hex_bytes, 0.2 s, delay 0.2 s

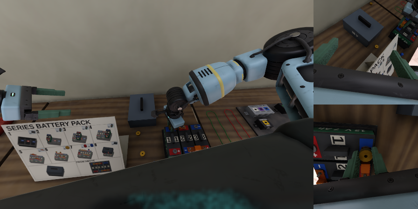R 74 487 271, 1 100 1, -36 -1 93, 26. L -339 280 256, 64 57 51, 62 0 -79, 110. Base. Camera 613, 0 75 66, 100 0 0

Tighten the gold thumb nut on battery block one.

7FF80080080380DD25DA2800800800800800800000800800800
